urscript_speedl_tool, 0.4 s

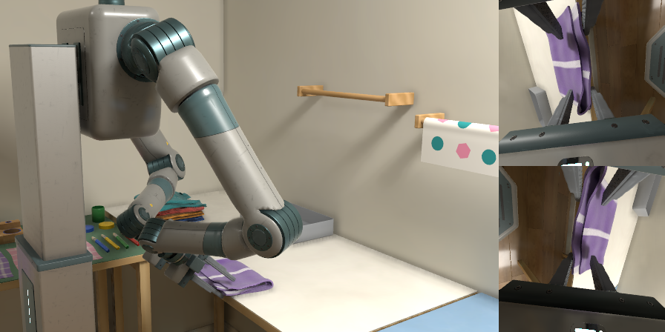R -63 608 1384, 61 67 41, 56 -74 37, 42. L -139 607 1498, 62 67 41, -56 74 -37, 42. Base. Camera 631, 0 20 98, 100 -1 0

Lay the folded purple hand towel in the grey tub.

speedl(in_tool([0.001, -0.006, -0.001, 0.00, -0.02, 0.01]), a=5) # right
rq_move(210) # right
speedl(in_tool([-0.001, 0.007, -0.001, -0.01, 0.00, 0.01]), a=5) # left
rq_move(208) # left
set_base([0.000, 0.000, 0.000])
